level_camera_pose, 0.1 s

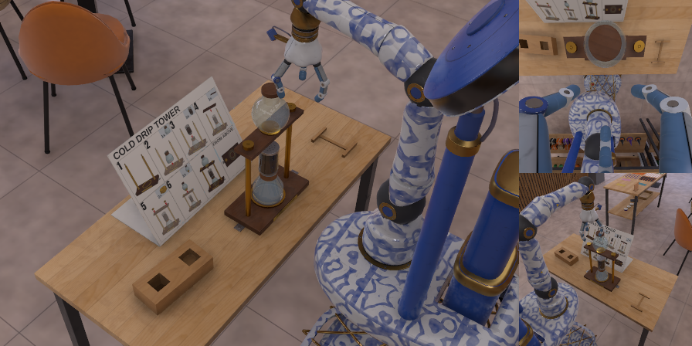R 113 977 1243, 0 100 0, 92 0 38, 84, tips 0 -50 146, 43 25 147, -43 25 147. Base. Camera 1435, 1 71 70, 100 -1 0
R528744561500600500592500538084t500500500i500500500m500500500 B500500500

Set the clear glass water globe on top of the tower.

done
